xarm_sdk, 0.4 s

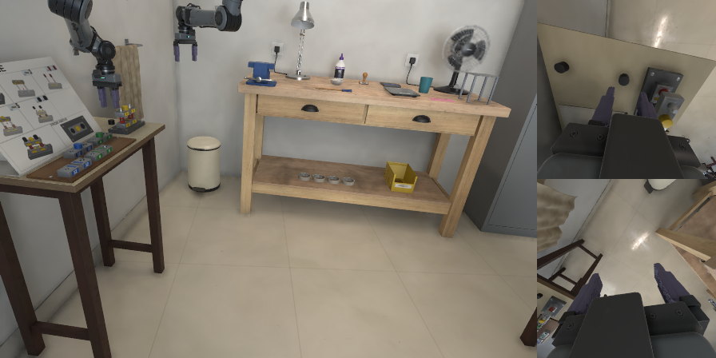R 504 -282 1008, 0 0 -100, 0 -100 0, 94. L 323 207 863, -1 1 -100, -80 -60 1, 42. Base. Camera -1058 768 1210, 60 -68 -42, -73 -68 7
right.set_servo_cartesian([503.6, -282.1, 1008.1, -180.0, 0.0, 0.0])
right.set_gripper_position(850)
left.set_servo_cartesian([322.5, 207.2, 863.0, 179.7, 0.6, -52.9])
left.set_gripper_position(377)
base.move(0.0, 0.0, 0.0)

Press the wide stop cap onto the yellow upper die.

right.set_servo_cartesian([503.4, -282.4, 1008.1, -180.0, 0.0, 0.0])
left.set_servo_cartesian([330.1, 209.4, 830.1, 180.2, 0.2, -52.9])
base.move(-0.2, 0.0, 0.0)
